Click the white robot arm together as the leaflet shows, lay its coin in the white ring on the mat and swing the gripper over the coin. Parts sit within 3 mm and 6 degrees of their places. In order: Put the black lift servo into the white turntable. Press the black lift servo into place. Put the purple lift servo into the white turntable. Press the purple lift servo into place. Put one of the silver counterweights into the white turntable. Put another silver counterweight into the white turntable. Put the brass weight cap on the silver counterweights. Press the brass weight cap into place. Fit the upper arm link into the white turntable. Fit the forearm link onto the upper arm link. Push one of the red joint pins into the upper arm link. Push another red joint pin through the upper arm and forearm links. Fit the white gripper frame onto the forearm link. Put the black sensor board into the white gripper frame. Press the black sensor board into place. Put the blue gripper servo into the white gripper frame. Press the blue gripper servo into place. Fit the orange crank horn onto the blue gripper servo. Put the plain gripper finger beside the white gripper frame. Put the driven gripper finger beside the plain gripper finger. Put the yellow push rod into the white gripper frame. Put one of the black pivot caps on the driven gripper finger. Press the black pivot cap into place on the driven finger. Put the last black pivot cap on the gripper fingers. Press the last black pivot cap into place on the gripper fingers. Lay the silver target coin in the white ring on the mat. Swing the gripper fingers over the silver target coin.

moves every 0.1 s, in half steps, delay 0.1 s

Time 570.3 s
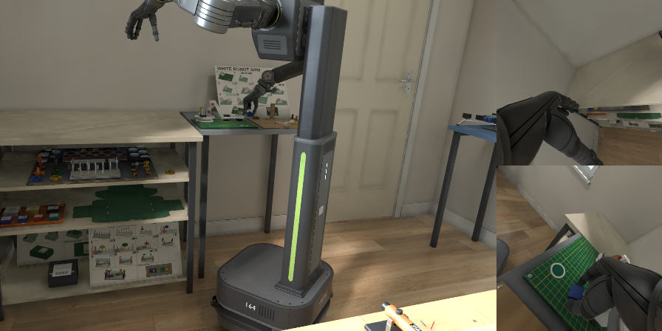C517 R509586760498600503411500454011t514522604i513556605m505537557r492535551l482534546e595509762 L416502609500600500587500450081t513510603i518411604m503410605r489410602l476412586e479482540

R502504498494480499500t501516495i502484495m500500499r499500498l500501499
Rt501514496i502486496m500500497l500501498
Rt501511497i502489497
Rt500507498i501492498r500501498l500501498
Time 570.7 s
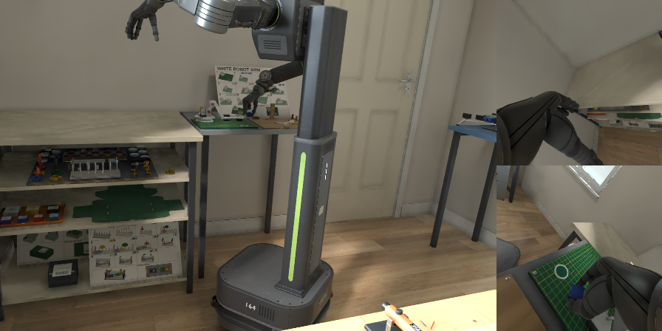C517 R509587760498600499417498444009t513524604i513555605m505537556r491535550l482534545e592511762 L416502609500600500587500450081t513510603i518411604m503410605r489410602l476412586e479482540

R502498500t500505499i501494499m500501499
Rt500504499i500496499l501500500
Rt500503500m500500501r500500501l501499501
Rt500502500i500497499m500499503r500499502l501499502
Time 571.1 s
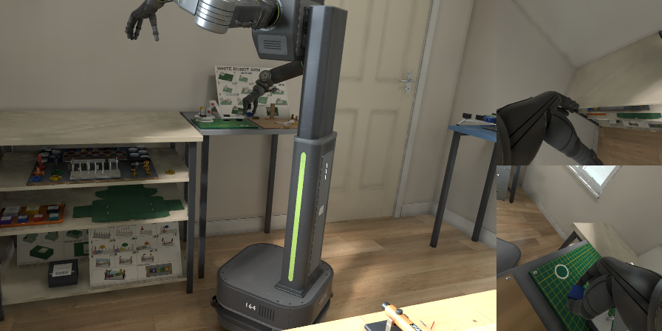C517 R509587760498600499417498444011t513523604i513555605m505538554r491536548l482535544e592511762 L416502609500600500587500450081t513510603i518411604m503410605r489410602l476412586e479482540

Rt500502500i500498500r500499503l500499502
Rt500502500m500500503r500499503l500499502
Ri500499500m500500503l500499502
Rt500501500r500500502
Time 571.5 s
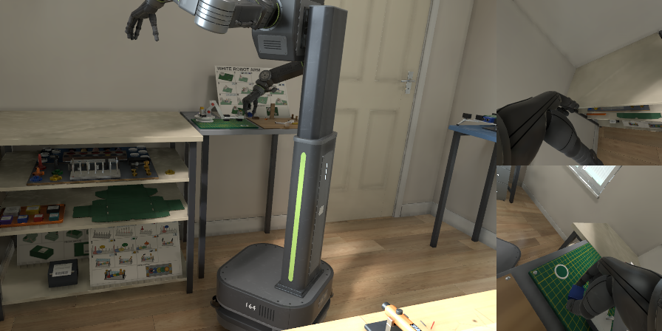C517 R509587760498600499417498444011t513522605i512556606m506537558r492534552l482533547e592511762 L416502609500600500587500450081t513510603i518411604m503410605r489410602l476412586e479482540

Rm500500502l501500502
Rm500500502
R500498498r500500501
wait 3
R502484498500508500500
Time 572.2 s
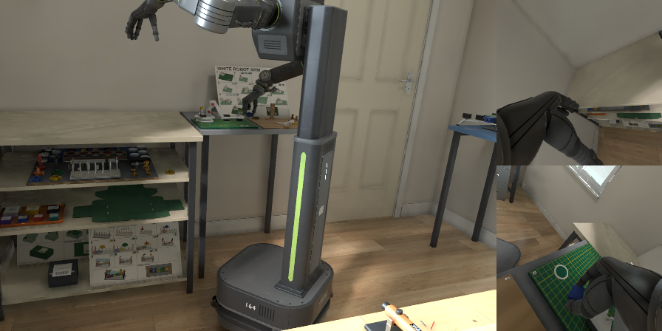C517 R509586760498600499417498444011t513522605i512556605m506536560r492534554l482533549e592511762 L416502609500600500587500450081t513510603i518411604m503410605r489410602l476412586e479482540

R502470500500516500500r500500501
R504450500500536500500
R506436503502552500500
R508430499500564498500
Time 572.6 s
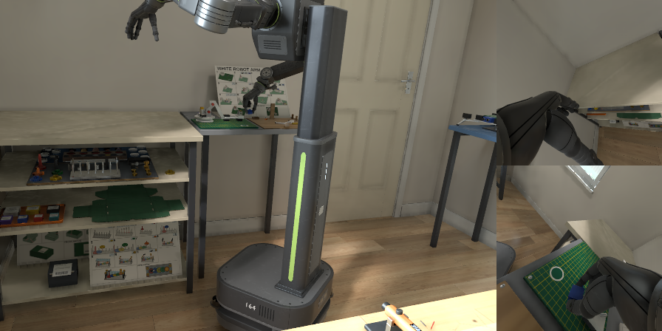C517 R509582760499600500412499453011t513522605i512556605m506536560r492534554l482533549e594507763 L416502609500600500587500450081t513510603i518411604m503410605r489410602l476412586e479482540

R509430495500570500500
R507432491498572500500m500500501e525428508
R509434487498572502500e544476480
R519438488498574502500e570530442
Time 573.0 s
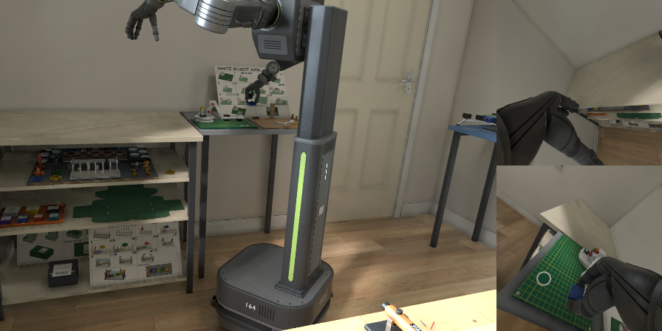C517 R510571760500600500401500488011t513522605i512556605m506536561r492534554l482533549e598492767 L416502609500600500587500450081t513510603i518411604m503410605r489410602l476412586e479482540

R535448491500574502500e585564414
R553464495502572500500e586574396
R561484494502566498500
R551502495500550498500
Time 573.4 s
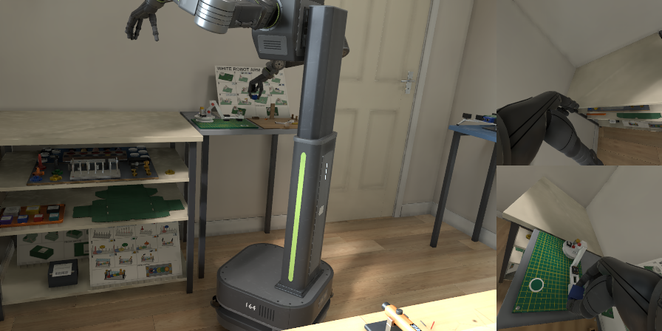C517 R515564758499600500403499526011t513522605i512556605m506536561r492534554l482533549e609498757 L416502609500600500587500450081t513510603i518411604m503410605r489410602l476412586e479482540

R535512495500532498500
R518514498
hold
hold
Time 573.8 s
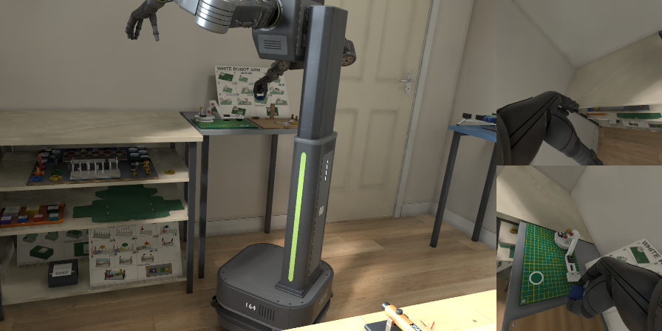C517 R520565757500600500409500542011t513522605i512556605m506536561r492534554l482533549e615506746 L416502609500600500587500450081t513510603i518411604m503410605r489410602l476412586e479482540

hold
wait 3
Rt500505499i501495499m500500499r500500499
Rt500506498i501494498m500500498r500500498l500500498
Rt500507498i501493498m500500497
